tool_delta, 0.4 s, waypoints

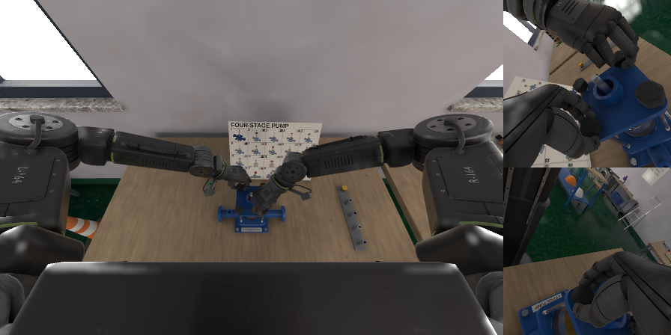R 43 564 189, 1 100 0, -85 1 -53, 21, tips 12 24 103, 20 57 105, 5 56 104, -8 34 53, -18 33 48. L -45 564 272, -1 100 -1, -98 -1 -20, 20, tips 10 -24 104, 20 -57 105, 4 -57 105, -8 -34 53, -18 -33 48. Base. Head 0 57. Camera 1588, 0 84 54, 100 0 0

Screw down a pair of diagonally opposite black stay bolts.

R503502499499500583485t503522493i499488497m500488496r500500498l500500497 L497500498500499581486t504486496i499509498m501509497r500500497l500500497 B500500500
